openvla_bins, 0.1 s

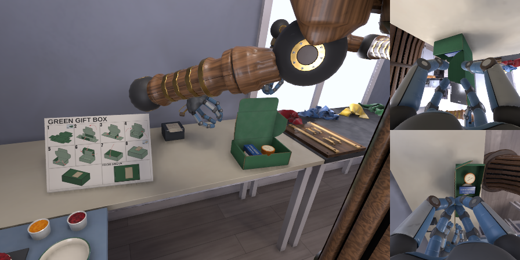R 372 -200 1098, -3 90 44, -53 35 -77, 6, tips 0 -13 179, 13 0 179, 0 13 179, -13 0 179. L 107 -52 1108, 73 67 15, -32 14 94, 50, tips 0 35 179, 35 0 179, 0 -34 179, -34 0 179. Base. Camera 632, 4 -90 -44

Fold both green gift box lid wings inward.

128 128 128 128 128 128 5 128 128 128 128 128 128 128 128 128 128 128 128 129 128 128 128 128 128 66 128 128 128 128 128 128 128 128 128 128 128 128 128 128 128
